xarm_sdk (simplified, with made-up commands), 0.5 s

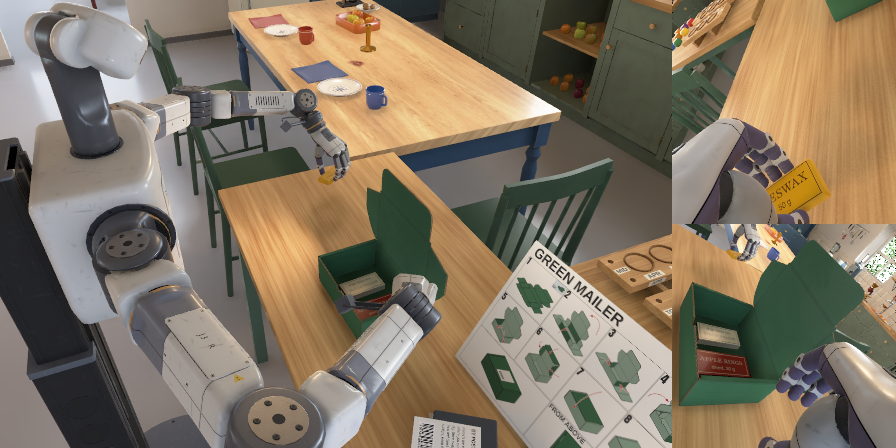R 492 -239 954, 14 22 -97, 52 81 26, 45, tips 15 17 124, 21 77 126, 4 77 125, -12 77 121, -28 79 109. L 611 439 850, 0 0 -100, -54 84 0, 35, tips 16 -20 124, 21 -70 125, 4 -70 125, -12 -70 122, -27 -66 109. Base. Camera 123 -854 1700, 29 74 -60, 93 -38 -2
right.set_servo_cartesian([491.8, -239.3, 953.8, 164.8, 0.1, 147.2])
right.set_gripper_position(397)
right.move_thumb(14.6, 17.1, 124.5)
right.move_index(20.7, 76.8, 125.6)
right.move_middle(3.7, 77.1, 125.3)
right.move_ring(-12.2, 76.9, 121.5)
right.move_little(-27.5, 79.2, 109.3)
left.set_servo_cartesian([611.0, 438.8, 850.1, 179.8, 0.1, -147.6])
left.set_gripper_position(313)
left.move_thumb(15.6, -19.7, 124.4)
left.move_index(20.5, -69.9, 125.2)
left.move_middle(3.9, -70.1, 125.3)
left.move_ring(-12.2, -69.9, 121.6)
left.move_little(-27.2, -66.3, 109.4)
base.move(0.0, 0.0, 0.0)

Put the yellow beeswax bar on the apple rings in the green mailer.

right.set_servo_cartesian([491.9, -239.5, 953.7, 164.9, 0.1, 147.2])
right.move_thumb(14.6, 18.0, 124.1)
right.move_index(21.5, 76.8, 125.1)
right.move_middle(3.7, 77.0, 125.4)
right.move_ring(-12.1, 77.4, 121.3)
right.move_little(-27.6, 78.9, 109.2)
left.set_servo_cartesian([561.5, 329.6, 880.9, 179.8, -0.3, -159.2])
left.set_gripper_position(181)
left.move_thumb(15.4, -33.3, 121.7)
left.move_index(20.3, -62.2, 123.4)
left.move_middle(4.1, -66.5, 124.3)
left.move_ring(-12.2, -68.7, 121.4)
left.move_little(-27.2, -66.1, 109.4)
